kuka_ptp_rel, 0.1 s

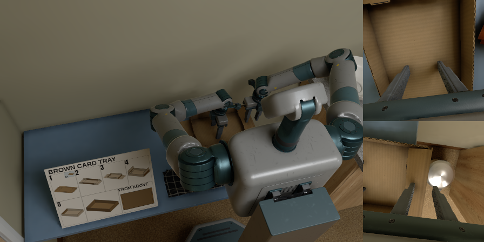R joints 81 34 -124 97 -105 52 70, 552 -222 56, 0 1 -100, 0 -100 -1, 44. L joints 57 8 -94 77 60 -76 -16, 550 -35 15, 0 0 -100, -100 0 0, 70. Torso joints 890. Base. Camera -386 438 1550, 55 -17 -82, -24 -97 4

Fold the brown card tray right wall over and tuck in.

L: GRIP(70.4)
